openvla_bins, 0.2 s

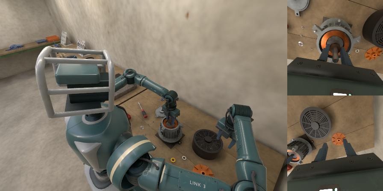R 405 230 650, 9 78 62, 51 50 -70, 50. L 184 171 892, 11 79 61, 65 41 -64, 34. Base. Camera 869, -10 -79 -61

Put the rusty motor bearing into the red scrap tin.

128 128 128 128 128 128 115 126 113 116 128 128 128 0 128 128 128
